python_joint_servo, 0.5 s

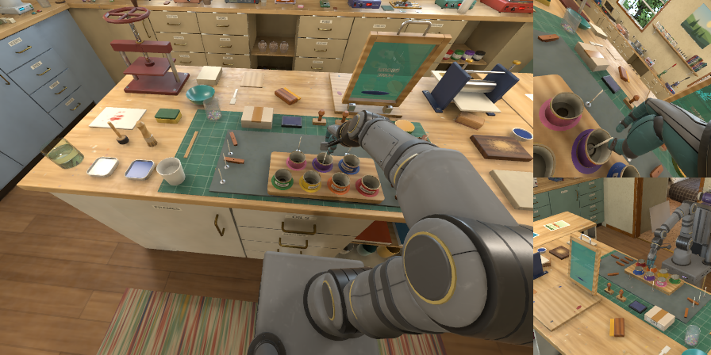R joints -9 -8 -11 122 13 25 -20, 471 15 115, 7 1 -100, 99 13 7, 7, tips 12 26 105, 13 53 106, 5 37 62. Torso joints 470. Base. Head 6 54. Camera 11 166 572, 58 6 -81, 10 -99 0
arm.servo_j([-0.149, -0.133, -0.185, 2.134, 0.221, 0.444, -0.342])
arm.gripper.move(0.007)
arm.move_thumb(0.012, 0.026, 0.105)
arm.move_index(0.013, 0.053, 0.106)
arm.move_middle(0.005, 0.037, 0.062)
torso.move(0.470)
base.move(0.000, 0.000, 0.000)
head.move(0.102, 0.950)

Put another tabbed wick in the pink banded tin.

arm.servo_j([-0.199, 0.114, -0.062, 1.799, 0.020, 0.580, -0.014])
arm.gripper.move(0.008)
arm.move_thumb(0.012, 0.025, 0.105)
arm.move_index(0.013, 0.054, 0.106)
